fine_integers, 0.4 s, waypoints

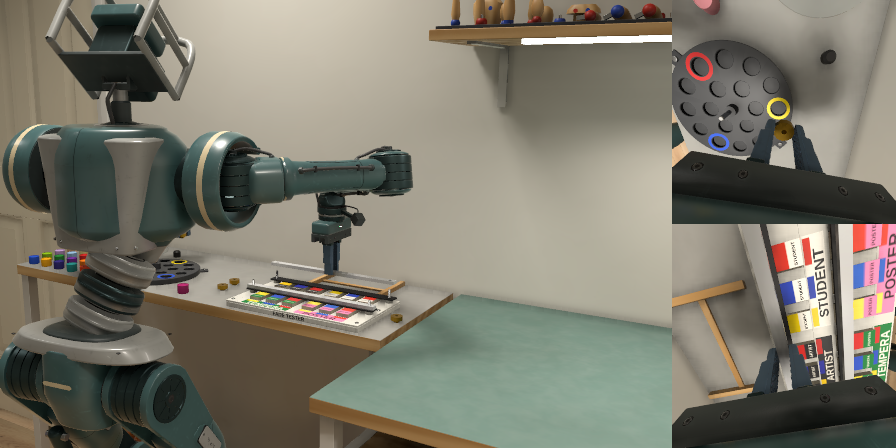R 469 -241 75, 0 0 -100, -99 13 0, 16. L 575 262 99, 0 0 -100, 93 -36 0, 25. Base. Camera -1063 -906 514, 90 38 -19, 39 -92 1
46949,-24141,7452,-20751,23567,10,1558,57538,26249,9904,25869,17768,-17,2514,0,0,0

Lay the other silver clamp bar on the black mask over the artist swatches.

46857,-24130,6914,-20754,23574,19,921,57524,26270,9903,25867,17769,-12,8,-4,-11,-2
